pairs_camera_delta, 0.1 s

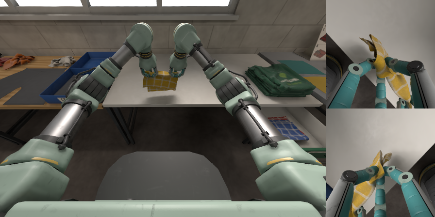R 71 -198 637, -4 32 95, 0 95 -32, 2, tips 0 -13 147, 7 4 147, -7 3 148. L -73 -198 636, 2 33 94, -1 -94 33, 6, tips 0 15 145, 5 -3 146, -10 -5 146. Base. Head 0 49. Camera 1341, 0 -66 -75

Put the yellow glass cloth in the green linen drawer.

R: position x=+0 y=-2 z=-16 rotation rx=+1.9 ry=+0.0 rz=+0.0 grip=+32 thumb thumb_x=+0 thumb_y=+27 thumb_z=-17 index index_x=-33 index_y=-19 index_z=-28 middle middle_x=+34 middle_y=-19 middle_z=-31 | L: position x=+0 y=-2 z=-15 rotation rx=+1.9 ry=+0.0 rz=+0.0 grip=+16 thumb thumb_x=+0 thumb_y=-22 thumb_z=-13 index index_x=-29 index_y=+17 index_z=-26 middle middle_x=+30 middle_y=+16 middle_z=-25
